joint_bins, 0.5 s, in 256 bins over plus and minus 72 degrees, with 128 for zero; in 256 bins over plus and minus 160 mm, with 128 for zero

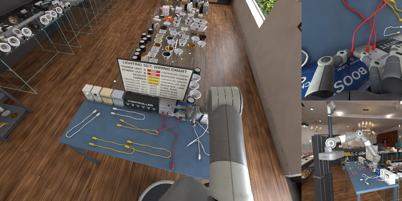R joints -43 69 -17 84 -89 -63 50, 492 438 53, -29 50 -82, -47 67 57, 5, tips 0 -14 175, 30 117 164, 0 14 177, -30 125 157. Torso joints 929. Base. Head 48 54. Camera -12 211 968, 39 44 -81, 75 -67 0

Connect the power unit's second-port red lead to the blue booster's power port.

128 129 128 126 128 129 128 0 128 128 128 128 128 128 128 128 128 128 128 128 128 128 128 128 128 128
